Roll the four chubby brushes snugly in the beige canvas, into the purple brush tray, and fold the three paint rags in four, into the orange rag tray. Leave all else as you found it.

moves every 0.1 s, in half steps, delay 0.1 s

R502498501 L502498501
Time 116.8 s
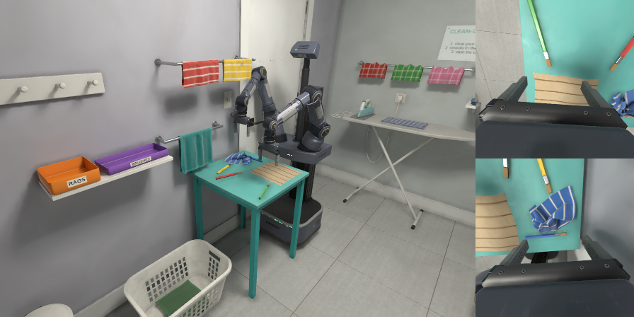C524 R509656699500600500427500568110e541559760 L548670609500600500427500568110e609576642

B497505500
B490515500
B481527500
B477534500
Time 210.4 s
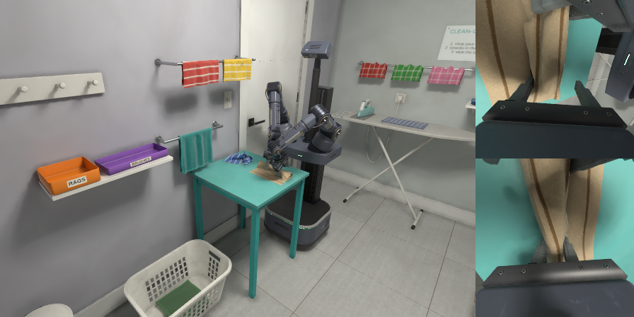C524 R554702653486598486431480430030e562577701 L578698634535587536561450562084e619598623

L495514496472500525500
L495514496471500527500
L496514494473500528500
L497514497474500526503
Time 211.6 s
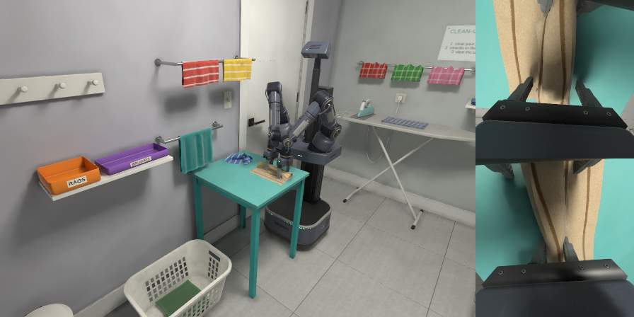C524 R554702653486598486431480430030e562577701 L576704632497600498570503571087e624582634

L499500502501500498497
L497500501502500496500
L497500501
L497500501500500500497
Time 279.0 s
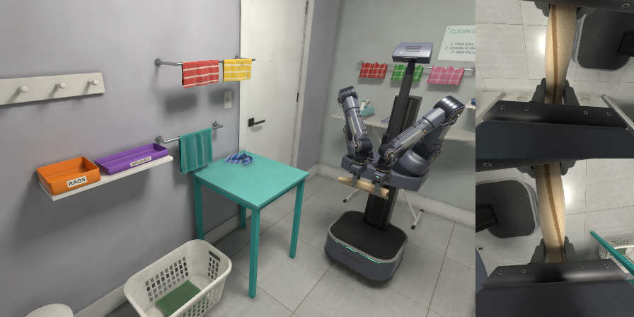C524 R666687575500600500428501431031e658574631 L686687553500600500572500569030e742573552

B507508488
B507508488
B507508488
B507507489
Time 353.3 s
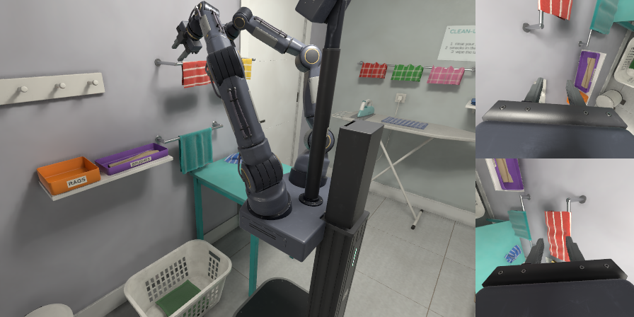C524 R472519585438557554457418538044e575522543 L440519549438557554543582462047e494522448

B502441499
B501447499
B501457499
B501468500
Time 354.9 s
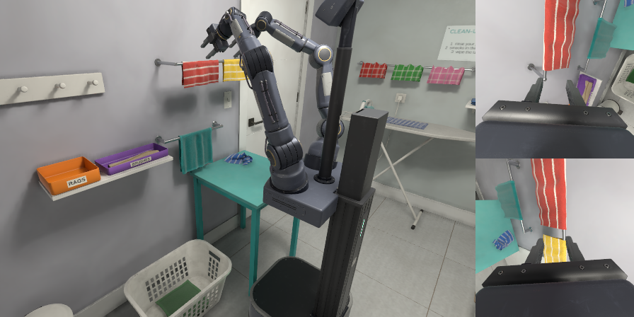C524 R494518623439557554457418538044e600522585 L463518587438557554543582462047e519522490

hold
hold
hold
hold
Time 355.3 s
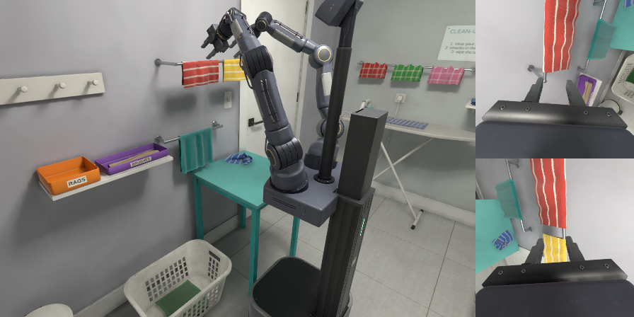C524 R495519624439557554457418538044e600522585 L463519588438557554543582462047e519522490

hold
R490504509 L489504510500500500497
R474512519500502500500 L474512519
R461520531 L461520531500502500500
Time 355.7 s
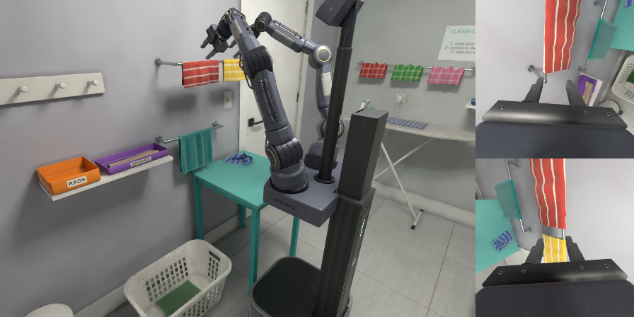C524 R492520626439558554457418538044e597522586 L460520590439557554543582462047e518523493

R455522535500502500497 L452520536
R452522536500502500497 L448522539
R452522536 L450522540500502500497
R451522538 L448522539
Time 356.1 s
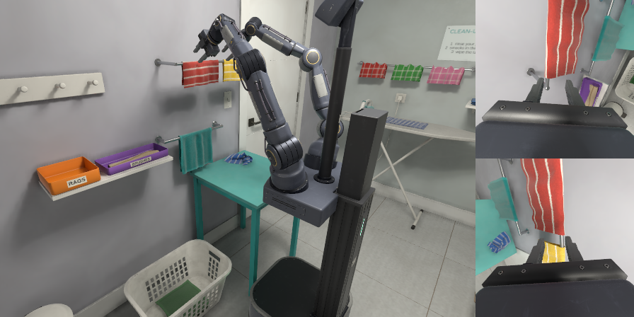C524 R482525634440558555457419539041e585527588 L449525599440558555543582461041e512526502

R454520537501502503500 L451520538
R461518531 L458518532
R470514524 L470514524502502501500
R486506512 L486506512
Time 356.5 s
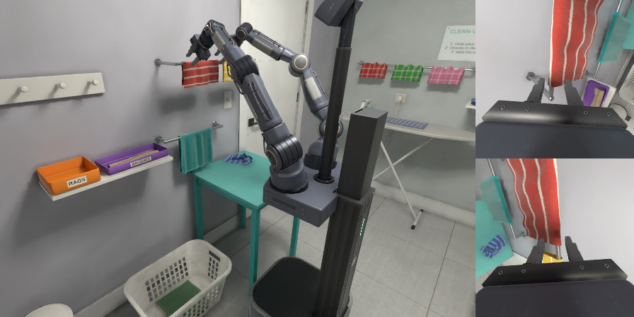C524 R472529642440558556458418539041e574533590 L440529607440558555542582461041e508532512

R497500501
L503496497
R503498497
hold
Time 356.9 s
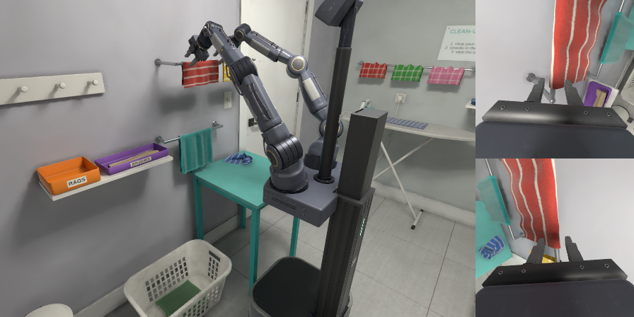C524 R472529642440557556458418539041e573533590 L439529607440557556542582461041e507532513

R503500499500500500511 L502500501500500500504
R500506500 L499504502
R499514502500500500523 L497508503500500500509
R499520502 L496512505
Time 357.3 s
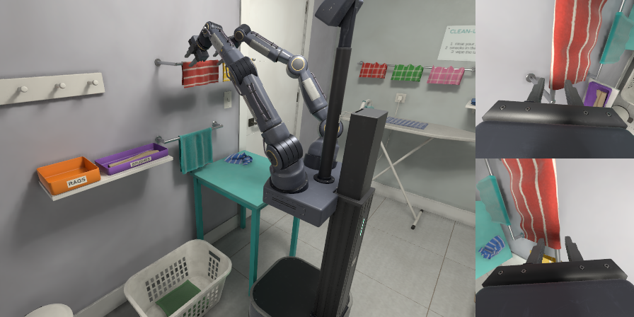C524 R471531642440557556458418539041e574533590 L438530608440557556542582461046e507532513

R498520504 L496512505
R496518505 L496512505
R492516509 L495510507
R489516510 L495512507
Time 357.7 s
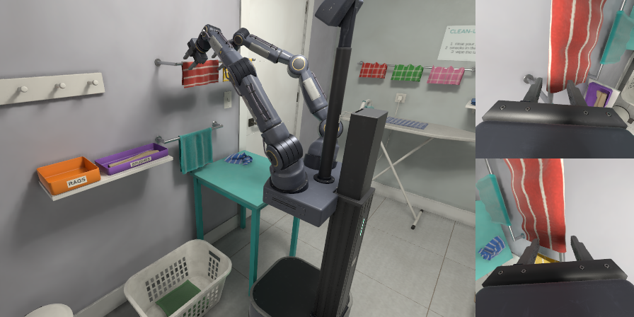C524 R470535644440557556458418539064e574533591 L437533609440558556542582461050e506533514

R489516510 L493512506
R490514509 L493512506
R492514508 L496510505
R498512504 L499508502
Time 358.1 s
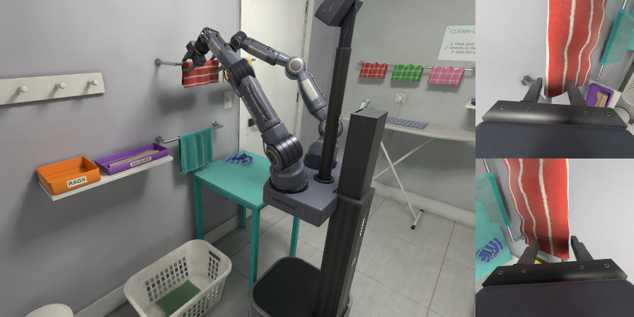C524 R467539646440557556458418539064e572535592 L435536611440558556542582461050e505534515

R504508500 L503506497
R506504496 L507504494
R507504494 L507504494
R507500494
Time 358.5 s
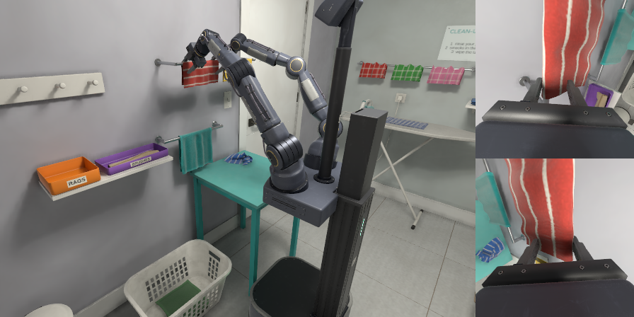C524 R467540646440557556458418539064e573535593 L435537610440557556542582461050e505534514

R507496494 L503500497
R507496494
R508496492 L504498495
R508496492
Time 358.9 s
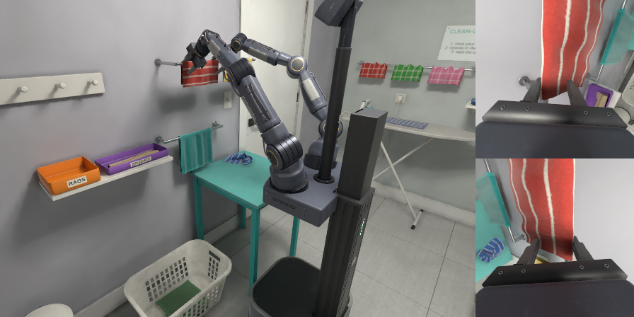C524 R468540646440557556458418539064e574534592 L435538610440557556542582461050e505533513

R508496492 L506498496
R508496492
R507496494
R506498496
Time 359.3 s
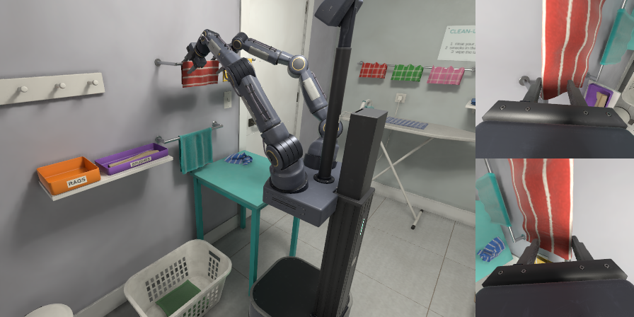C524 R469539645440557556458418539064e575533592 L436537610440557556542582461050e506533513

hold
hold
hold
hold
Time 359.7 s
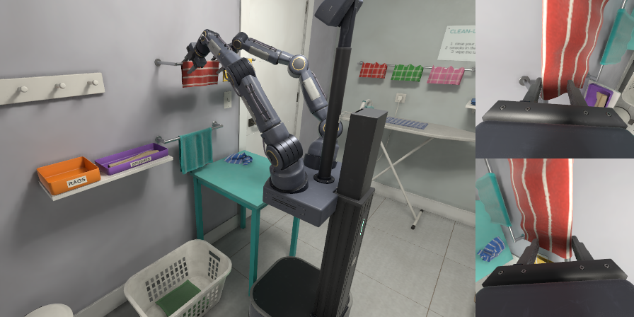C524 R469539645440557556458418539064e575533592 L436537610440557556542582461050e506533513

hold
hold
R506498496 L506498496
R506498496500500500497 L509496495500500500497
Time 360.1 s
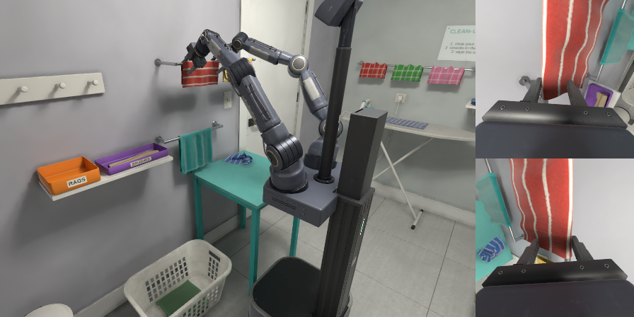C524 R469539645440557556458418539064e575533592 L436537610440557556542582461050e506533513

R503494497 L506494496
R500490500 L503492499
R497488503 L499492502
R496488505 L499490502500500500497
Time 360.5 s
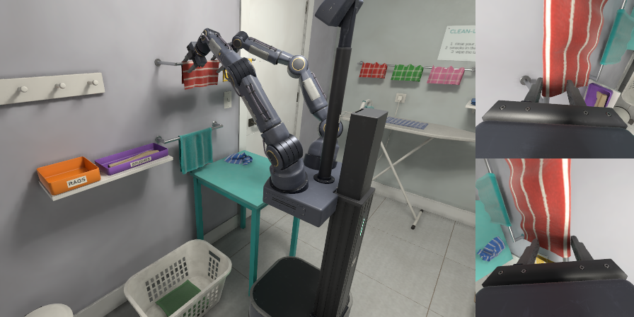C524 R469537645440557556458418539061e574534592 L436536610440557556542582461047e506533514

R497488503500500500497 L499490502
R498486504 L499490502500500500497
R497486503500500500497 L499492502
R497488503 L499492502500500500497
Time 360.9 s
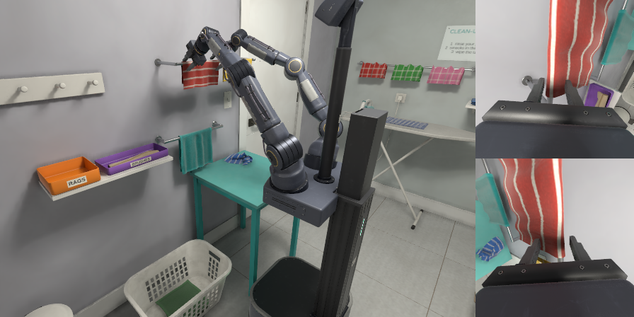C524 R468535646440557556458418539055e569537592 L435534611440558556542582461041e505535516

R500492500500500500497 L499492502
R503494499 L502494501499500502497
R503496499500500500497
L503498497500500500497
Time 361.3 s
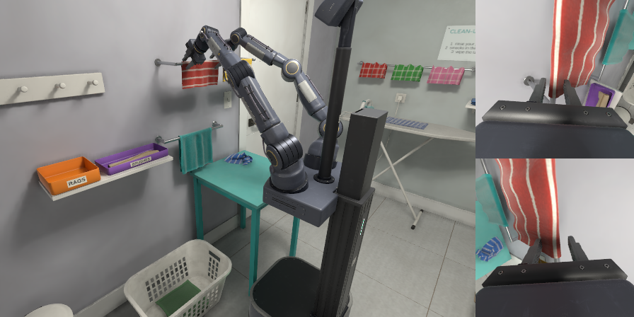C524 R467534646440558555458418539049e567538591 L435533611440557556542582460035e505536518

R503500499502500501497
L501500498500500500497
R504498500500502500497
L503498499502500501497
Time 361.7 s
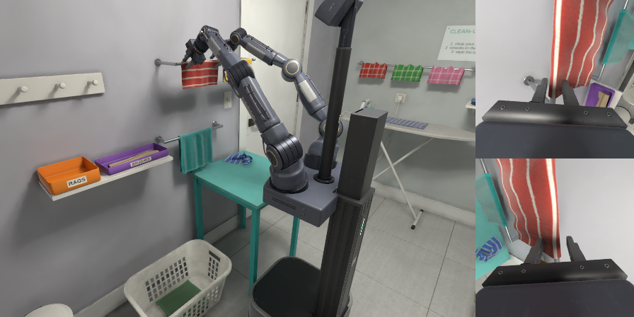C524 R467534647440557556458418539043e568538591 L435534611440558556542582460029e505536518

R503500497500500500497
L503498497500500500497
R505498498500500500497
R503500499 L504500500500500500497
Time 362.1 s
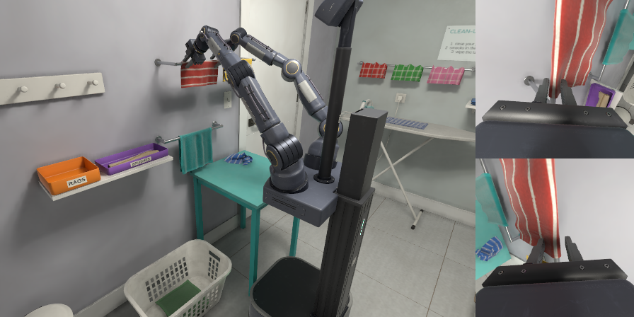C524 R467534647440557556458418539037e567538591 L435533611440557556542582461023e505536518

R501500498500500500497 L503500499
L503498497500500500497
R503498497500500500497 L503498497
L503500497500500500497
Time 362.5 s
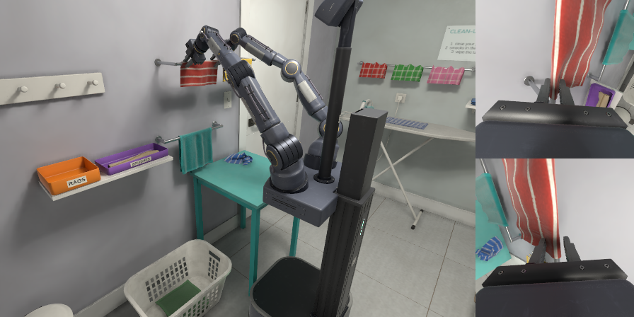C524 R467534647440558556458418539031e567538591 L435533611440557556542582461018e505535518

R503498497500500500497
hold
R503498499501500503497
hold
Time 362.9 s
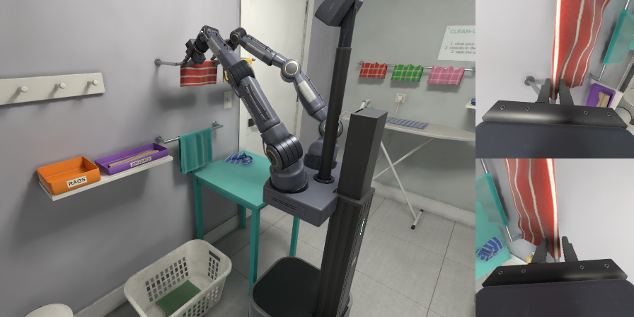C524 R467534646440557556458418539025e567538591 L435533611440557556542582461016e505535518

R505500498500500500497
hold
R503498497500500500497
hold
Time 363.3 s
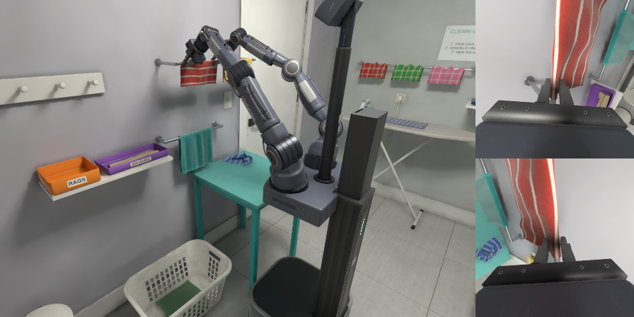C524 R467534647440557556458418539019e568538591 L435533611440557556542582461016e505535518

R503500499500500500497
hold
R503500497500500500497
hold
hold
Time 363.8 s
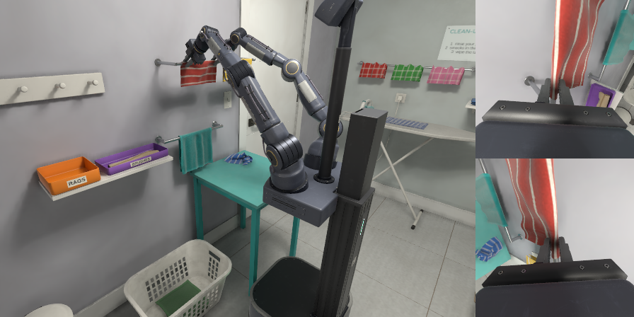C524 R467533647440557556458418539016e568538591 L435533611440557556542582461016e505535518

hold
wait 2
R506500496500500500496 L504500495498500499496
R507498494 L507498494
R508496492 L507496494
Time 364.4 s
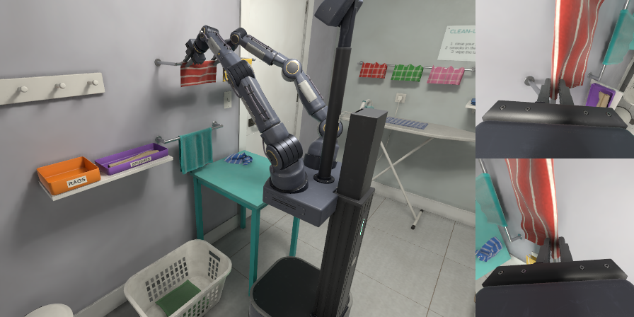C524 R467533647440557556459418539016e568537591 L435533611440557556542582461016e505535518

R510494491 L509496493
R510494491 L510494491
R511494490 L510494491
L510494491
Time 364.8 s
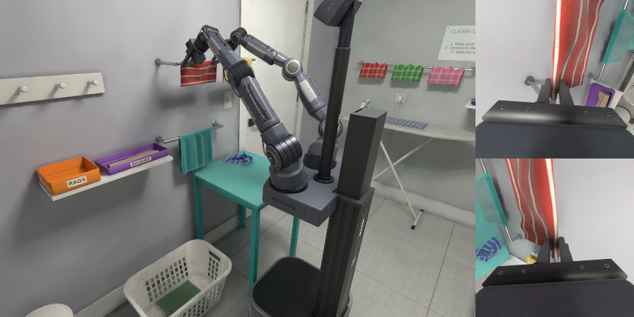C524 R468533646440557556458418539016e569536591 L435533611440558556542582461016e506535517

R510494491
L509494493
R509496493
R509496493 L509494493
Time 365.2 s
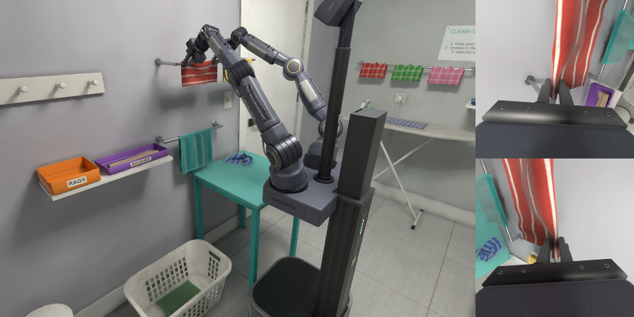C524 R468532646440557556459418539016e570536591 L436532610440558556542582461016e506535517

R509496493
R508496492 L507496494500500500496
R503500497498500499497 L502500496500500500497
R503500499498500499497 L501498498
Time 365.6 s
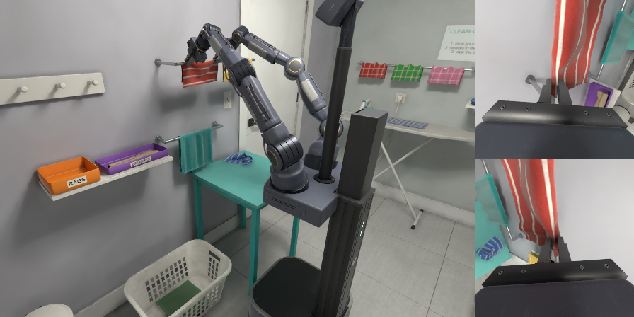C524 R469532644440557556458418539012e570536590 L437532609440558556542582460012e506534516

R505498498 L503496497
R506498496500500500497 L508496497
R506496496 L507496494500500500497
R505496498500500500497 L507494494
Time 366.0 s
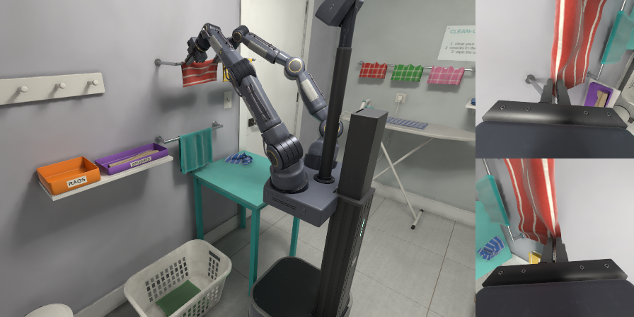C524 R470531644440557556458418539005e571535590 L437531609440558556542582461003e507534515

R506494496 L507496494500500500497
hold
hold
R503498497 L501502498500500500506
